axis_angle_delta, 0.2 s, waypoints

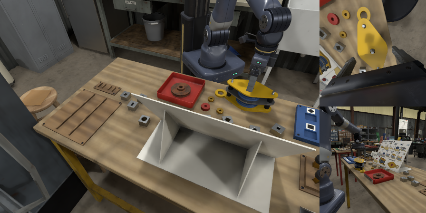R 469 -94 122, 1 0 -100, -58 81 -1, 110. Camera 916 -630 607, -67 22 -70, 36 93 -6

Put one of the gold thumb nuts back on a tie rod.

position: 0.0 -2.1 0.3; rotation: -0.01 0.01 -1.00 3.0; gripper: 7.0
